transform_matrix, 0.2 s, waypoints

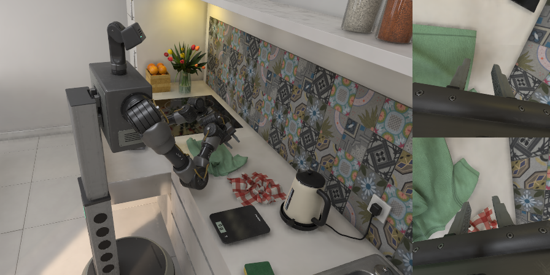R 593 -104 502, 67 -3 -74, 74 -11 67, 40. L 618 155 463, 58 -8 -81, 80 -10 59, 40. Base. Camera -219 -1240 1323, 43 75 -50, 88 -46 6
right matrix: 0.106 0.735 0.670 0.593 0.993 -0.114 -0.032 -0.104 0.053 0.668 -0.742 0.502; gripper: 0.040
left matrix: 0.128 0.804 0.580 0.618 0.992 -0.102 -0.079 0.155 -0.005 0.585 -0.811 0.463; gripper: 0.040
base: 0.000 0.000 0.000

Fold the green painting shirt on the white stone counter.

right matrix: 0.106 0.739 0.665 0.595 0.993 -0.118 -0.027 -0.104 0.058 0.663 -0.746 0.501; gripper: 0.030
left matrix: 0.128 0.808 0.575 0.619 0.992 -0.105 -0.074 0.155 0.001 0.580 -0.815 0.462; gripper: 0.030
base: 0.000 0.000 0.001
